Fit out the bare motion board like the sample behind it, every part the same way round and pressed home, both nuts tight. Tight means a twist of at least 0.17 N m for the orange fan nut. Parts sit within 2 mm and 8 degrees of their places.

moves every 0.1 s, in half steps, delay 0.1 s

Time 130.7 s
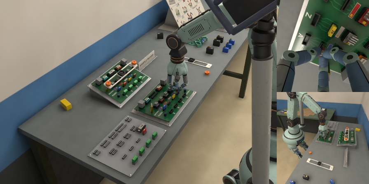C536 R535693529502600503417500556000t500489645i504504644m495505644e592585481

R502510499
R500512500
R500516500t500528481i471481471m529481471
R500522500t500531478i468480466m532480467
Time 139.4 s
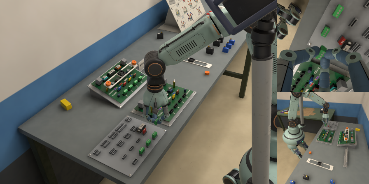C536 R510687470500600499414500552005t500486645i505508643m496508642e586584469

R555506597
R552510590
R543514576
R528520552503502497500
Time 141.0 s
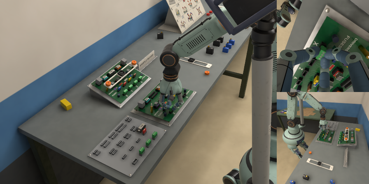C536 R525695496501600501415500552005t500486645i505508643m496508642e593582474

R500530500
R500524500
R500522500
R500516500499500498500
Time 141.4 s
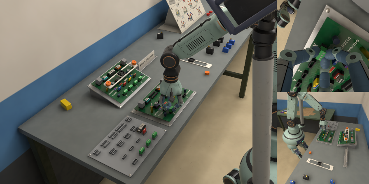C536 R525696496500600501415500552005t500486645i505508643m496508642e592583474

R500508500
R500502500
R500498500
R500498500
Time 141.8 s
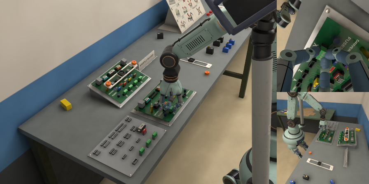C536 R525696496501600501415501552005t500486645i505508643m496508642e593583474

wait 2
Rt500518490i482487485m518487486
R500498500t500499500i499500500m501500500
Rt500498500i502501500m498501500
Rt500496500i503502500m497502500
hold
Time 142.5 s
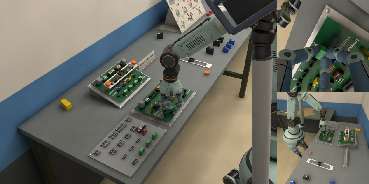C536 R525696496501600501415500552009t500484645i507509644m494509643e593583474

hold
Rt500501500
hold
R499490498
R496472493
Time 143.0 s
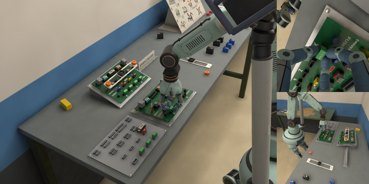C536 R525695496501600501415501552013t500483645i509510643m492510643e593583474

R485464473
R468468446t500499500i504501501m496501501
R454480424t500497501i507501502m493501502
R447488409498498501500i507500503m492500503
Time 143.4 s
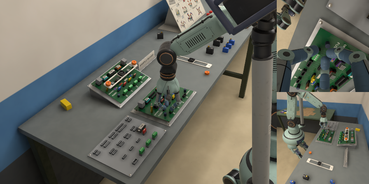C536 R520689488501600501415500553015t500482645i511511644m491511643e594582472

R445492403t500497501i506500502m493500502
R443496401m495500502
R442498400
R442500400
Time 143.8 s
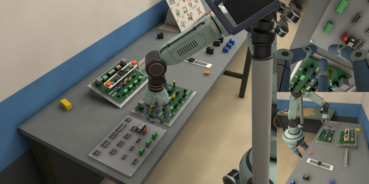C536 R508687466500600501415500552025t500479646i517511646m483510646e587584469

R445504403i501500500
R447508409
R457512427
R470520449
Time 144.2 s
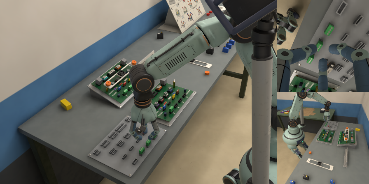C536 R496688446501600501414500552026t500479646i518511646m482511647e575588463

R483520470
R493510488
hold
hold
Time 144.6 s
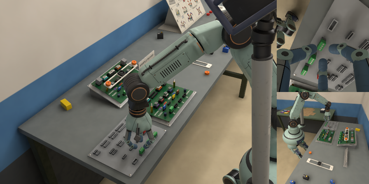C536 R493691440500600501415500552026t500479646i518511646m482511647e569591460

hold
R498516501498498501500
R497532500
R499532498
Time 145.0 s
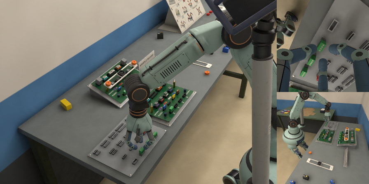C536 R493693441500600500414500551026t500479646i518511646m482511647e569591460

R500524500498500501500
R501514502
hold
hold
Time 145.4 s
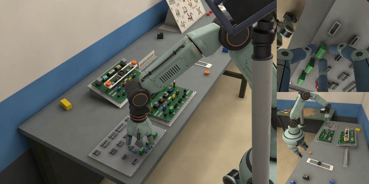C536 R493698440499600499414500551026t500479646i518511646m482511647e567593460

hold
Rt500504500i497498500m504497500
hold
Rt500504500i497498500m504497500
Rt500505500i496498500m505498500
Rm505498500
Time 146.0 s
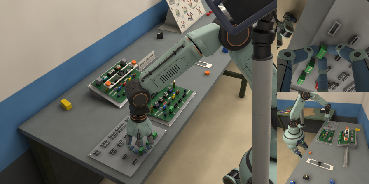C536 R493698440499600499414500551019t500483646i516509646m485508647e567593460

Rt500499500i499499500m501500500
Rt500513493i483490490m517489489
Rt500527482i468481474m532481472
Rt500536473i462477461m539476458
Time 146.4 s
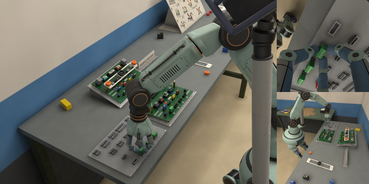C536 R493698440499600499414500551014t500484647i513508646m488508647e567593460

Rt500532478i476481477m528480473
R500498500t500531479i474481474m529480471
R500494500i474480473m530479470
R500486500t500531478i473480472m530479468
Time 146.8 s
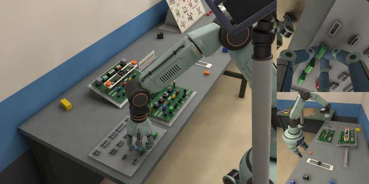C536 R493698440499600499414500551005t500485645i505507642m495507643e567593460

R500478500t500532478i472480471
R500482500t500532477i472479470m531478466
R500492500t500533476i471479469
R499498498i471479468m532477464
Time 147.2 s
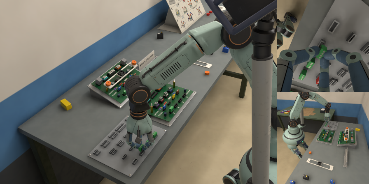C536 R493694440499600499414500551005t500486645i505507642m495507643e569592460

Ri471478468
hold
R505490506
R510474518
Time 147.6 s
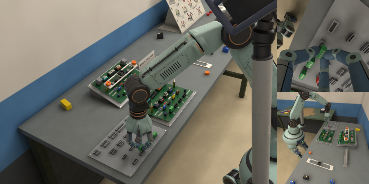C536 R493694440499600499414500551005t500486645i505507642m495507643e569592460

R521466537
R534468560
R545472579
R553478591
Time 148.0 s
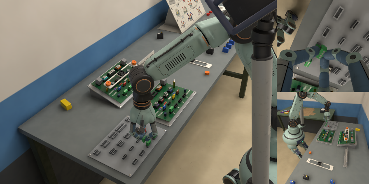C536 R497688448499600499414500551005t500486645i505507642m495507643e576588464

R557486599
R558490600
R559496602
R558500603
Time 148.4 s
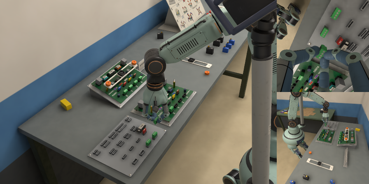C536 R509684469499600498414500551005t500486645i505507642m495507643e589583470

R556504602
R555508600
R553516594
R549522584500502497500
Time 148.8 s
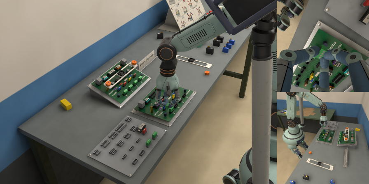C536 R522685491499600498414500551005t500486645i505507642m495507643e597581472

R537528566
R521534540
R510530518
R502514506
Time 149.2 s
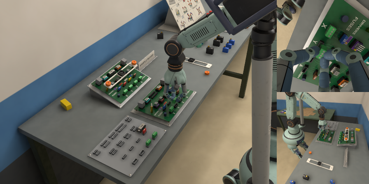C536 R530691505500600497414501552005t500486645i505507642m495507643e597581474

hold
R500500500
hold
R500502500
R502504499
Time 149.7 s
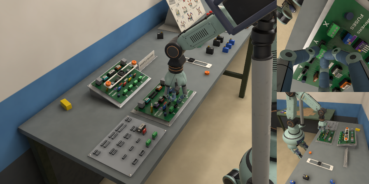C536 R531692506500600498414501552005t500486645i505507642m495507643e596582475

R502508499
R502510499
R500512500
R500516500
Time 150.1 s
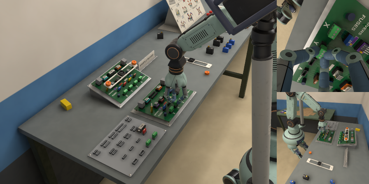C536 R531694506500600498414501552005t500486645i504507642m495507643e596582475

R500522500
R500528500
R500526500
R500524500500500500500t500533476
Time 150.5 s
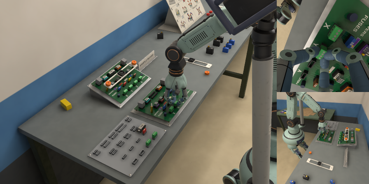C536 R531696506500600498414501552005t500486645i504507641m495507643e595582476

R500520500
R500510500i471478469m532477465
R498504501
R498500501
